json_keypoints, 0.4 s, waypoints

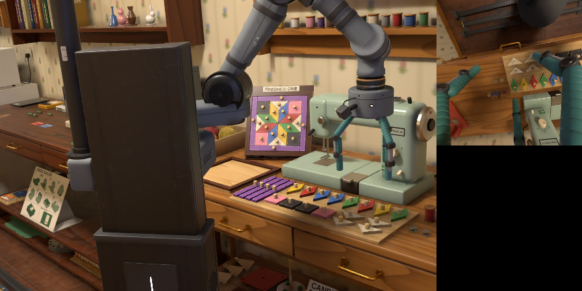R 95 -485 942, 0 0 -100, 0 100 0, 128. Base. Camera -1140 -462 1376, 93 26 -28, 25 -97 -8
{"arm": {"points": [94.9, -484.7, 1061.6, 94.9, -558.7, 941.6, 95.0, -410.7, 941.7]}, "base": [0.0, 0.0, 0.000]}

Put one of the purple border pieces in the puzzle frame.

{"arm": {"points": [95.0, -484.6, 1042.2, 95.0, -558.6, 922.2, 95.0, -410.6, 922.2]}, "base": [0.1, 0.2, 0.000]}
